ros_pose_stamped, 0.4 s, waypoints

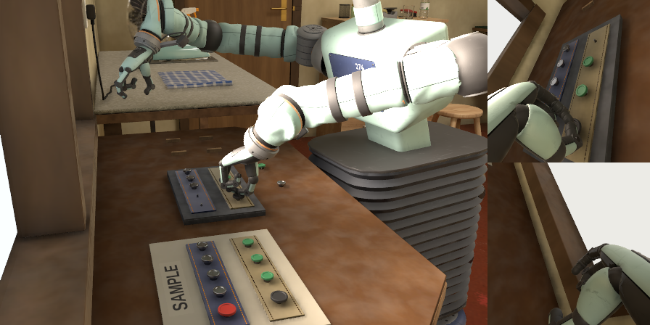R 679 -135 165, 0 0 -100, 91 42 0, 34, tips 12 8 93, 13 71 94, 6 36 62. L 579 220 33, 0 0 -100, -61 79 0, 0, tips 15 -34 89, 16 -45 90, 6 -37 55. Base. Camera 926 990 406, -40 -85 -34, -91 42 0
right_pose: {position: {x: 0.6791, y: -0.1352, z: 0.1647}, orientation: {x: 0.541, y: 0.841, z: 0.001, w: 0.002}}
right_gripper: {position: 0.0336}
right_thumb: {thumb_x: 0.0122, thumb_y: 0.0075, thumb_z: 0.0929}
right_index: {index_x: 0.0125, index_y: 0.0712, index_z: 0.0936}
right_middle: {middle_x: 0.0056, middle_y: 0.0361, middle_z: 0.0624}
left_pose: {position: {x: 0.5789, y: 0.2204, z: 0.0334}, orientation: {x: -0.322, y: 0.947, z: 0.002, w: 0.002}}
left_gripper: {position: 0.0000}
left_thumb: {thumb_x: 0.0148, thumb_y: -0.0341, thumb_z: 0.0895}
left_index: {index_x: 0.0161, index_y: -0.0447, index_z: 0.0903}
left_middle: {middle_x: 0.0057, middle_y: -0.0369, middle_z: 0.0553}
base: {forward: 0.0000, left: 0.0000, turn_left: 0.000}

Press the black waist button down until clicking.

right_pose: {position: {x: 0.6794, y: -0.1350, z: 0.1641}, orientation: {x: 0.541, y: 0.841, z: 0.001, w: 0.002}}
right_gripper: {position: 0.0339}
right_thumb: {thumb_x: 0.0123, thumb_y: 0.0074, thumb_z: 0.0929}
right_index: {index_x: 0.0122, index_y: 0.0718, index_z: 0.0939}
right_middle: {middle_x: 0.0056, middle_y: 0.0361, middle_z: 0.0625}
left_pose: {position: {x: 0.5495, y: 0.2076, z: 0.0498}, orientation: {x: -0.267, y: 0.964, z: 0.001, w: 0.002}}
left_gripper: {position: 0.0127}
left_thumb: {thumb_x: 0.0142, thumb_y: -0.0212, thumb_z: 0.0912}
left_index: {index_x: 0.0141, index_y: -0.0579, index_z: 0.0915}
left_middle: {middle_x: 0.0057, middle_y: -0.0369, middle_z: 0.0603}
base: {forward: -0.0001, left: 0.0001, turn_left: 0.000}
